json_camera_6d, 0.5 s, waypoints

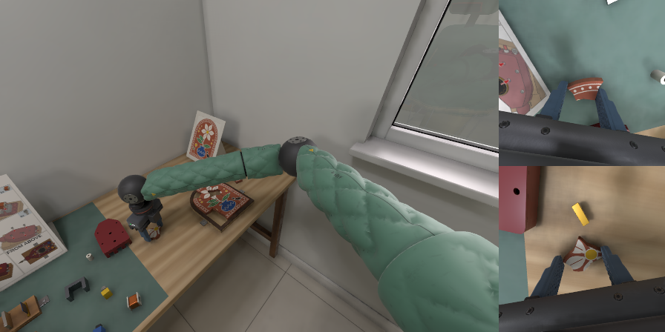R -348 236 752, 0 79 61, 29 -58 76, 57. L -854 491 412, 0 80 61, 26 59 -77, 44. Base. Camera 1429, 1 -79 -61
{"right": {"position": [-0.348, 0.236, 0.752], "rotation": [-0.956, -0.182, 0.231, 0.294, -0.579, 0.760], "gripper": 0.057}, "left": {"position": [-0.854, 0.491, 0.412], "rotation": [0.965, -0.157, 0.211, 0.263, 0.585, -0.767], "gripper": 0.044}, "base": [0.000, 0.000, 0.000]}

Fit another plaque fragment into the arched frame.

{"right": {"position": [-0.344, 0.197, 0.726], "rotation": [-0.963, -0.166, 0.210, 0.268, -0.584, 0.767], "gripper": 0.047}, "left": {"position": [-0.849, 0.452, 0.388], "rotation": [0.960, -0.168, 0.224, 0.280, 0.582, -0.763], "gripper": 0.034}, "base": [0.000, 0.000, 0.000]}
